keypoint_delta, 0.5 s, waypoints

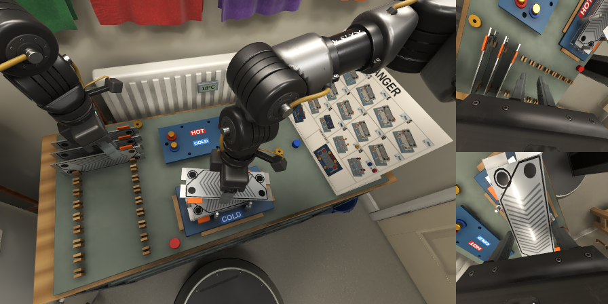R 46 482 180, -9 99 -11, 3 -10 -99, 75. L -218 470 246, 19 98 -9, 55 -18 -82, 22. Base. Camera 638, 10 87 48, 99 -12 0

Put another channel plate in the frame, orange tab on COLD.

R497530486496493513543513538 L482522520446512514463497524 B500500500
